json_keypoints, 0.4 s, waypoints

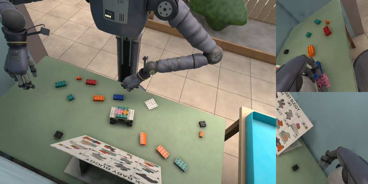R 526 -201 334, 1 0 -100, 94 35 1, 44, tips 15 17 124, 24 76 125, 6 77 125, -10 41 66, -21 39 60. L 229 125 54, 0 0 -100, -38 92 0, 16, tips 18 -25 107, 17 -67 108, 6 -45 63, -10 -42 56, -22 -42 51. Base. Camera 831 290 883, -58 -11 -81, -29 96 8
{"right": {"points": [525.0, -200.5, 454.4, 495.8, -211.9, 334.1, 556.2, -189.6, 334.6], "thumb": [14.8, 17.1, 124.0], "index": [24.2, 76.3, 125.3], "middle": [6.2, 76.5, 125.2], "ring": [-9.8, 40.6, 66.1], "little": [-21.4, 39.4, 59.6]}, "left": {"points": [228.9, 125.1, 174.4, 222.2, 142.0, 54.4, 235.9, 108.8, 54.4], "thumb": [17.7, -24.9, 107.0], "index": [17.3, -66.8, 107.7], "middle": [6.4, -44.8, 62.8], "ring": [-10.4, -42.3, 56.0], "little": [-22.0, -41.9, 51.0]}, "base": [0.0, 0.0, 0.000]}

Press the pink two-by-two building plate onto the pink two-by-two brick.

{"right": {"points": [525.8, -200.8, 453.9, 496.5, -212.1, 333.7, 556.9, -189.9, 334.1], "thumb": [14.8, 17.2, 124.0], "index": [24.2, 76.4, 125.3], "middle": [6.2, 76.6, 125.1], "little": [-21.2, 39.4, 59.7]}, "left": {"points": [349.9, 122.9, 229.5, 347.8, 133.6, 109.5, 353.0, 113.5, 109.5], "thumb": [18.0, -35.0, 102.8], "index": [19.3, -55.1, 102.7], "ring": [-10.6, -42.6, 55.6], "little": [-21.6, -41.9, 51.1]}, "base": [0.1, 0.0, 0.000]}
